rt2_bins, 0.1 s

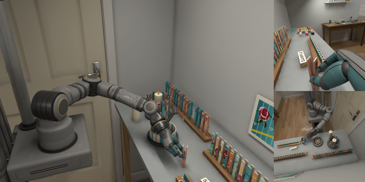R 506 -189 60, 60 -45 -66, -58 -81 2, 2, tips 14 29 104, 13 50 105, 6 38 53. Base. Camera 155 -752 634, 27 86 -43, 95 -31 -2

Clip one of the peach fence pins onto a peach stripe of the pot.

0 128 128 128 128 128 128 255 128 125 129 127 131 129 128 128 128 128 128 128
